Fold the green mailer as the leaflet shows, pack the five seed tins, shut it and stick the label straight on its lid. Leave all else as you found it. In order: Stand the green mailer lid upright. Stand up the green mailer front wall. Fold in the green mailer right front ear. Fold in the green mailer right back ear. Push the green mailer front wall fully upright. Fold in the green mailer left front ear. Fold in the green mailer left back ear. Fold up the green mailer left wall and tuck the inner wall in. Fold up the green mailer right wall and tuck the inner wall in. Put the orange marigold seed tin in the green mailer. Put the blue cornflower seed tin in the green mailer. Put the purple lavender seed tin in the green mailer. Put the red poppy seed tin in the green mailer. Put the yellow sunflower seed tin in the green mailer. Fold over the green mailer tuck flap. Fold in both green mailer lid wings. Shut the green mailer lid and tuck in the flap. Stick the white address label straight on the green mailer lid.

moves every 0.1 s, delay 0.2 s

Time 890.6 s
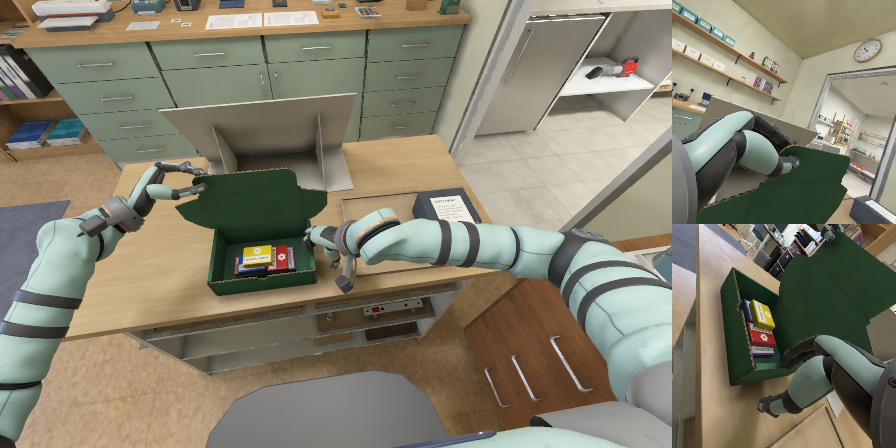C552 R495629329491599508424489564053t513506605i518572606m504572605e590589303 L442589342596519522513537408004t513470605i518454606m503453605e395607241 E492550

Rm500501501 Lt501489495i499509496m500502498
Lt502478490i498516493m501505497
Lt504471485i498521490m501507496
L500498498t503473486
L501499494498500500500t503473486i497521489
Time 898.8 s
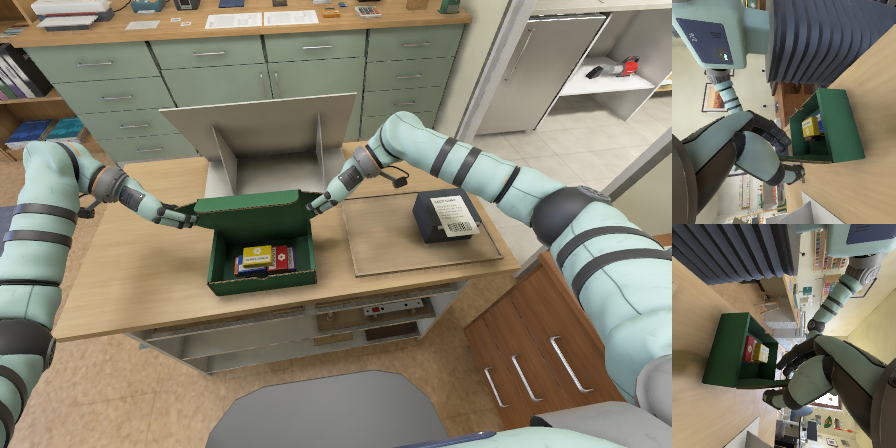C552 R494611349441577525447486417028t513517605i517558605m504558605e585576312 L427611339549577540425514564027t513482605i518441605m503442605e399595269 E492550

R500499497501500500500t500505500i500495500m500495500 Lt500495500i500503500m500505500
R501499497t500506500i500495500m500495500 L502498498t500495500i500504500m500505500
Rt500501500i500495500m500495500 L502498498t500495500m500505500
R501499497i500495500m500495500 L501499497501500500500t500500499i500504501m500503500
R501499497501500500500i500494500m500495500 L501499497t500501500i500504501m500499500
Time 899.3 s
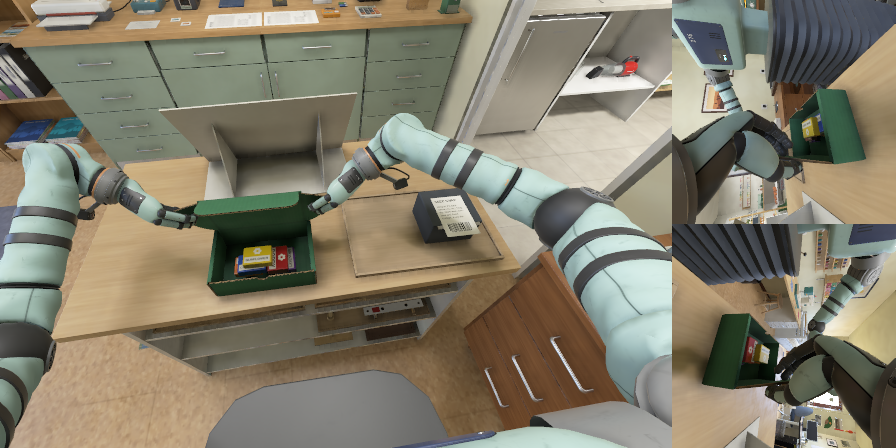C552 R494611348441577525447487416015t513523605i517551605m504551605e585577311 L428611339549577541425514564016t513476605i518447605m503448606e399596268 E492550

Ri500494500m500495500 Li500505500
R501498498i500494500m500499500 L501499498501500501500i500507500
R501499497501500501500t501513497i500494497m500497498 L501499497i500507500
R500499496500502501500t503524492i499489494m500494496 L503499496500499499500i500506500
R499498495497504502500t503525491i499489494m500492496 L504498495498496497500t501488497i500506496m500504498
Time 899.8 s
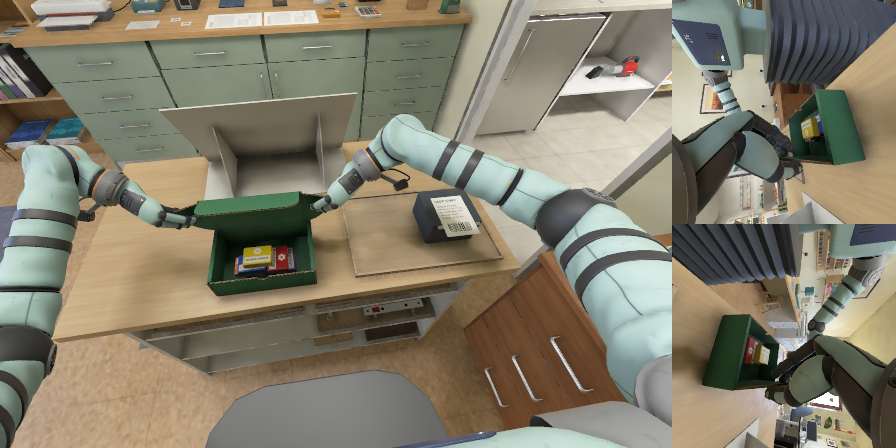C552 R494611347441576526447488416010t512522605i517542605m504547606e586577311 L428611338549576542425512565014t512478605i518454606m503448606e399597267 E492550

R497499492497509503500t502515495i500496498 L507499494498491496500t502477492i499511493m500508496
R494501490501516504500t503515494i500495497m501490495e516506490 L510500491502484496500t504470487i499514491m501510496
R492501488503522504500t503518493i500493496m501490495 L511500491504478497500t504475489i499511494
R491500489503527503500t504522491i499493496 L513499492504474497500
R489500491503527503500t504524489i499492495 L515499495504473497500e538531475
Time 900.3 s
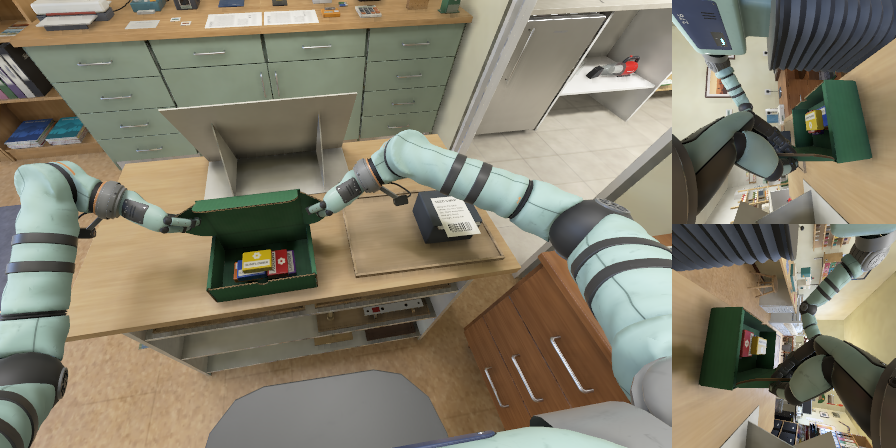C552 R492611344445574540429484431000t512528603i517537602m504544604e593579307 L431611335542573554412516546000t511471603i517462602m504453603e404607258 E492550

R487499492503523505500e501507495 L515499498504476497500t505475489i499512494m499506498e541526480
R486497494505519507500t503525489i497488494m500494498 L515499500505481496500m499507498e538520483
R486498496510513509500i498485492 L514499500511487495500e531517481
R488498497513508509500t502523490i499482490m500496498 L512498501515491496500e523512480
R489498498509505506500 L511498502510496498500t505475488i498513493e511506489
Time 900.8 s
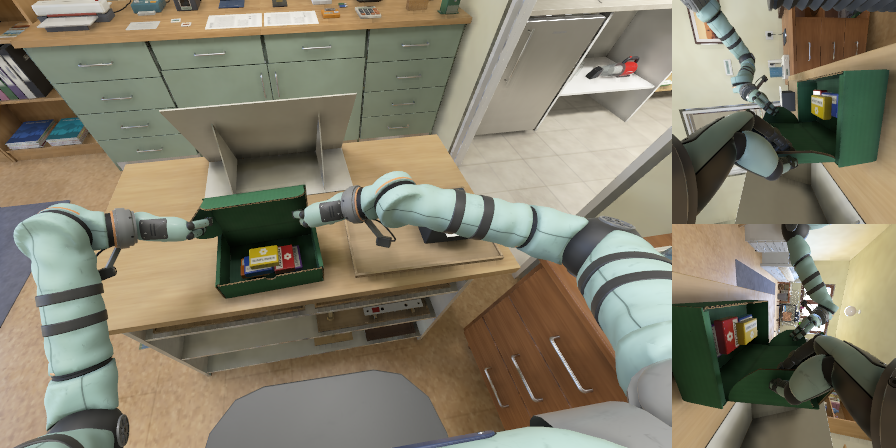C552 R486612342459564565410481462000t514531603i517541604m505541603e593588301 L437612335521564574403520510000t511470603i517462603m503455604e422620246 E492550

R490497500 L510497504504499499500i498515492m501503498e502501498
R492499501 L508499503e498500500
R494500499 L506500501i498518489m500501499e496499498
R497502493t500524489i499481489m499498499 L506502495e495500493
R500504488502499501500 L505505489502502500500e497502486
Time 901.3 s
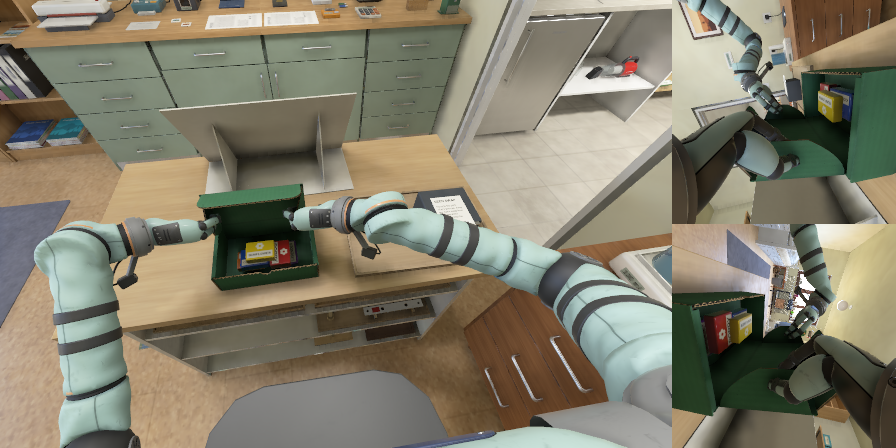C552 R482611342459557572409479465000t515529603i517541604m505540603e589596297 L441611336518557580402521507000t514470603i518459604m504458603e424622242 E492550

R502509484508499501500 L503509484508502500500i498519489m500499500e502505478
R503511483514499502500 L502511483514501501500e507506470
R504515484520499503500 L501515484520501503500e510506466
R505517486524499504500t499524489i499480488m500499499 L500518486524501504500e511504466
R505518488523499503500 L500519488523501503500t502477489m500501500e508502470
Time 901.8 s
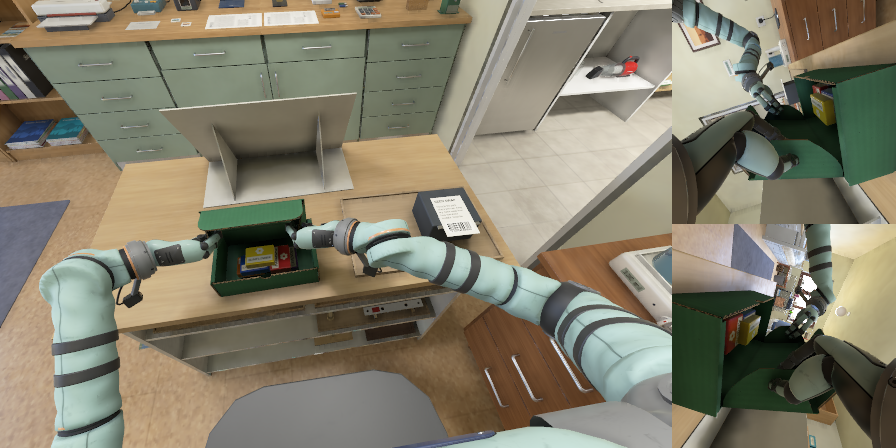C552 R484617336458541581409484461000t514530603i517541604m503540603e591606285 L441616330517541590402516511000t514469603i518459604m503457603e426624229 E492550

R504517491520499502500 L499518491519501503500e504500478
R503513494512499501500 L499515494511501502500e499499486
R502509496 L499511496e496498493
R500504498501500499500 L500506498500500501500e497499497
Rt501522490m501497499 Lt504478490i498520488
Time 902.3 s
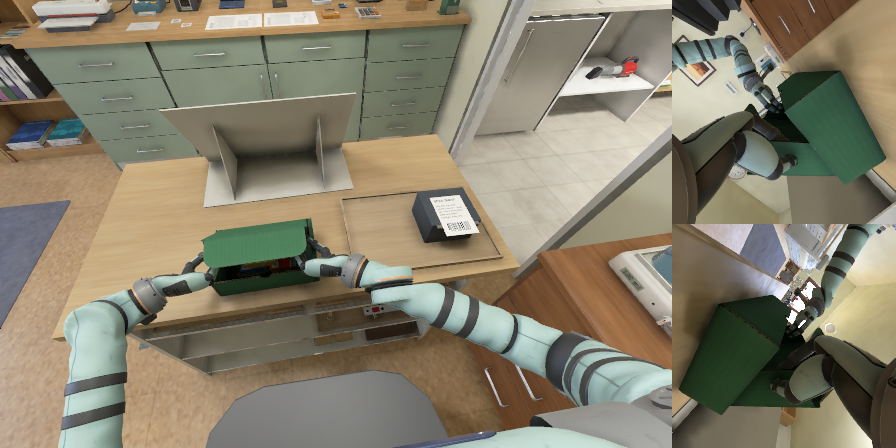C552 R486624332456515588410492456000t513530603i517540604m503541603e591613273 L440624326517515597402509516000t512468603i518459604m503456603e427624218 E492550

L500501500
R499499500
Rt500516494i499486492m500498499
R499498500t500505499i500496498m500499500
Rt500499500i500501500m500501500 Li498521487
R499499499t500499500i500502500m500502500
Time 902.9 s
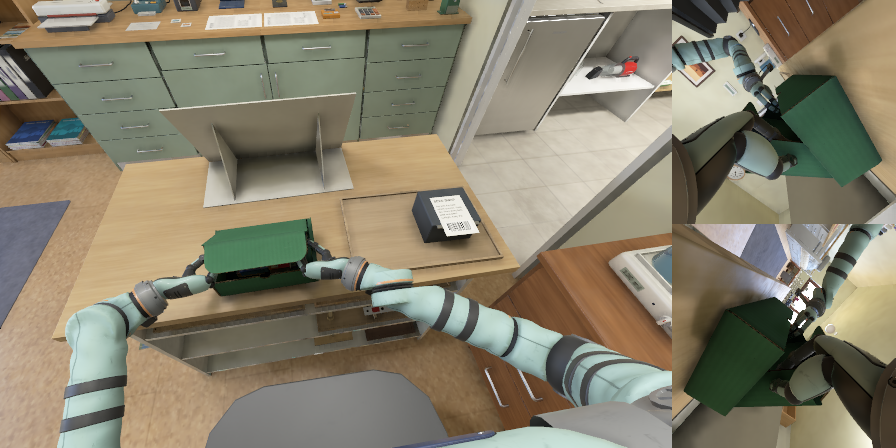C552 R486624332456515588410492457000t513529603i517540604m504541604e591613272 L440624326516516597401508515000t512468603i517459604m503456603e427624218 E492550

Rt500499500i500502500m500503500
R500499499t499499499i500502500m500503500
R501498497t499495500i500509501m500509501
R502498494t499488500i500516501m500512501
R504497491t500481500i500520501m500515501
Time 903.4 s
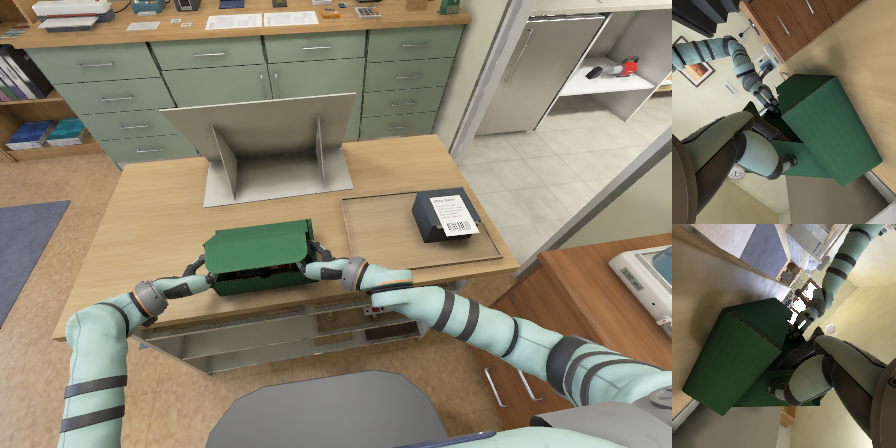C552 R486624332456515588410493456008t513525604i517545604m504546604e592613272 L440624326516516597401508515000t512468603i518459605m503456604e427624218 E492550

R506497487t500479500i500521501m500517501
R511496483499500500500t500482500i500520500m500518501
R525493482497500500500t500491500i500514500m500517500 Li498522486
R538490485493500499500t500498501
R545487495486499498500
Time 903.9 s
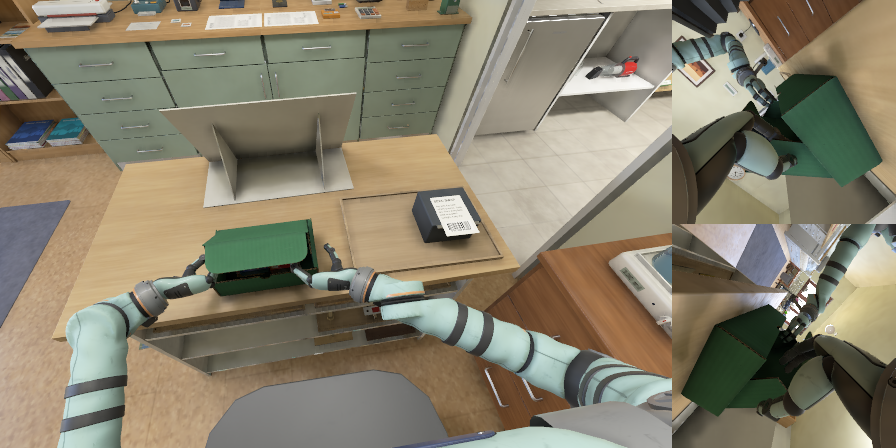C552 R493623324456518588410492457060t512500604i517575605m504572606e599612265 L440624326516516597402508515000t512468603i518459605m503456604e427624218 E492550

R542484506478500498500t500501500
R525482512472505498500
R508481512469509497500
R498479512469511496500
R494477513468511497500
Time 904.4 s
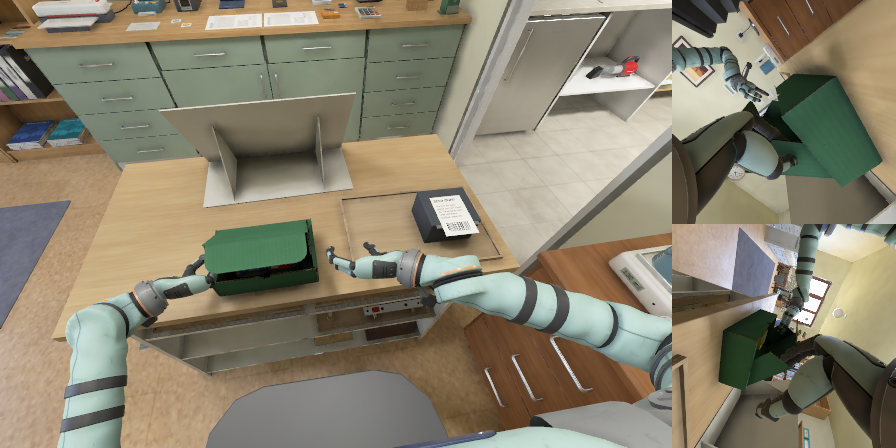C552 R510616326463555575407479469063t512501604i517577605m504577605e615593275 L440624326516516597401508515000t512468603i517459604m503456604e426624218 E492550

R493476514468511497500
R493478514468511497500 Lt504479491i498523486m500501500
R492480512468511497500
R487482509470512497500
R476485504476519496500
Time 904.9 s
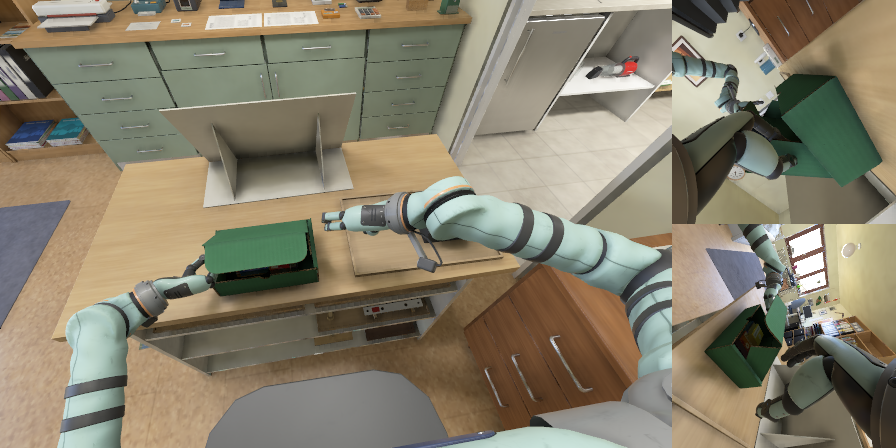C552 R507606332480592535403477504064t512501604i517577605m504577605e607581296 L440624326516516597401508515000t512468603i517459605m503456604e427624218 E492550

R465488499482526494500
R457490494486529493500
R453492491488531492500e435489532
R452493491489531492500 Li498523484
R453496491489529493500
